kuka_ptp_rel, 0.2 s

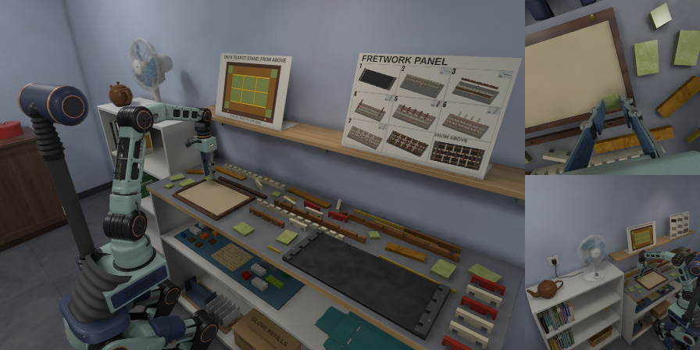R joints -30 21 -15 87 5 73 14, 507 155 52, 0 -1 -100, -1 100 -1, 33. Torso joints 118. Base. Camera -290 -993 694, 64 63 -43, 69 -72 -4

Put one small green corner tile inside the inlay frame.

PTP_REL {A1 -0.58, A2 0.89, A3 0.42, A4 -0.85, A5 0.06, A6 -0.03, A7 1.03}
GRIP(22.4)
